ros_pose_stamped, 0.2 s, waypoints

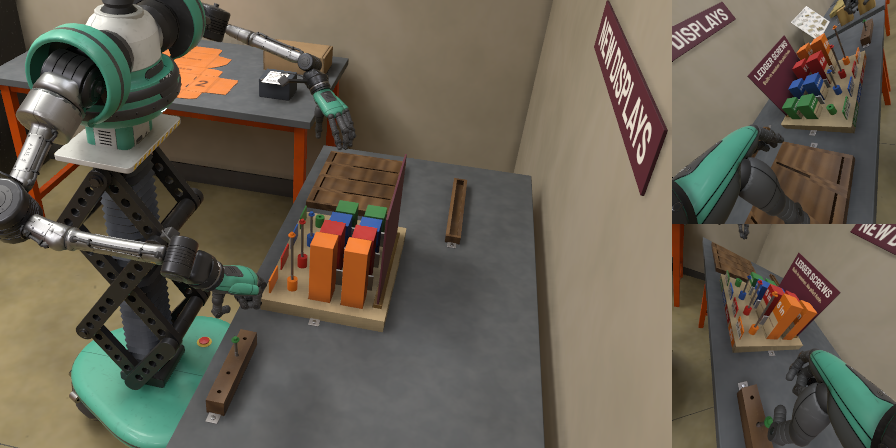R 404 -379 920, 2 9 -100, 70 71 8, 23, tips 16 20 106, 17 73 108, 6 43 74, -9 40 66, -21 39 59. L 421 329 952, 12 -10 -99, -72 67 -15, 96, tips 15 12 123, 21 -105 124, 4 -107 126, -13 -107 122, -28 -105 102. Base. Camera 764 -1321 1804, -15 81 -56, 97 22 5
right_pose: {position: {x: 0.4044, y: -0.3794, z: 0.9199}, orientation: {x: -0.375, y: -0.926, z: -0.047, w: 0.007}}
right_gripper: {position: 0.0230}
right_thumb: {thumb_x: 0.0163, thumb_y: 0.0202, thumb_z: 0.1061}
right_index: {index_x: 0.0167, index_y: 0.0730, index_z: 0.1076}
right_middle: {middle_x: 0.0061, middle_y: 0.0434, middle_z: 0.0745}
right_ring: {ring_x: -0.0095, ring_y: 0.0403, ring_z: 0.0658}
right_little: {little_x: -0.0211, little_y: 0.0389, little_z: 0.0593}
left_pose: {position: {x: 0.4212, y: 0.3292, z: 0.9516}, orientation: {x: -0.399, y: 0.914, z: -0.069, w: 0.035}}
left_gripper: {position: 0.0960}
left_thumb: {thumb_x: 0.0149, thumb_y: 0.0120, thumb_z: 0.1230}
left_index: {index_x: 0.0215, index_y: -0.1053, index_z: 0.1244}
left_middle: {middle_x: 0.0042, middle_y: -0.1067, middle_z: 0.1256}
left_ring: {ring_x: -0.0128, ring_y: -0.1069, ring_z: 0.1220}
left_little: {little_x: -0.0281, little_y: -0.1046, little_z: 0.1021}
base: {forward: 0.0000, left: 0.0000, turn_left: 0.000}

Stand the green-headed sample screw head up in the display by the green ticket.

right_pose: {position: {x: 0.4055, y: -0.4031, z: 0.8906}, orientation: {x: -0.375, y: -0.926, z: -0.043, w: 0.006}}
right_thumb: {thumb_x: 0.0162, thumb_y: 0.0201, thumb_z: 0.1061}
right_index: {index_x: 0.0168, index_y: 0.0730, index_z: 0.1076}
right_middle: {middle_x: 0.0061, middle_y: 0.0434, middle_z: 0.0746}
right_little: {little_x: -0.0208, little_y: 0.0386, little_z: 0.0591}
left_gripper: {position: 0.0958}
left_thumb: {thumb_x: 0.0150, thumb_y: 0.0121, thumb_z: 0.1233}
left_index: {index_x: 0.0214, index_y: -0.1052, index_z: 0.1246}
left_middle: {middle_x: 0.0043, middle_y: -0.1069, middle_z: 0.1256}
left_ring: {ring_x: -0.0127, ring_y: -0.1063, ring_z: 0.1216}
left_little: {little_x: -0.0280, little_y: -0.1048, little_z: 0.1022}
base: {forward: 0.0002, left: -0.0001, turn_left: 0.000}
